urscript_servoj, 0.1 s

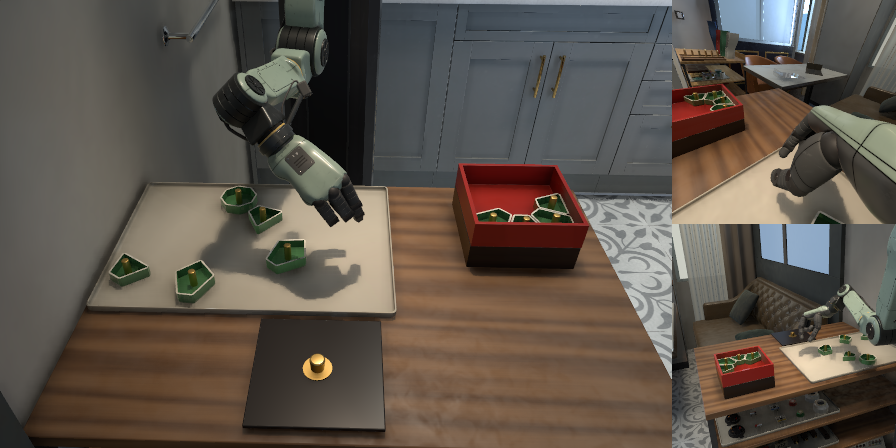R joints 6 11 93 47 -89 -31, 553 141 110, -27 40 -88, 76 65 7, 10, tips 19 35 149, 21 77 150, 8 52 90, -13 48 80. Torso joints 726. Camera 1348 238 707, -78 -12 -62, -15 99 0
servoj([0.0963, 0.1894, 1.6237, 0.8184, -1.5587, -0.5453])
rq_move(232)
set_thumb([0.019, 0.035, 0.149])
set_index([0.021, 0.077, 0.150])
set_middle([0.008, 0.052, 0.090])
set_ring([-0.013, 0.048, 0.080])
set_torso([0.726])

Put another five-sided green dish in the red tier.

servoj([0.1939, 0.2507, 1.5212, 0.8361, -1.6120, -0.6504])
set_ring([-0.013, 0.048, 0.079])
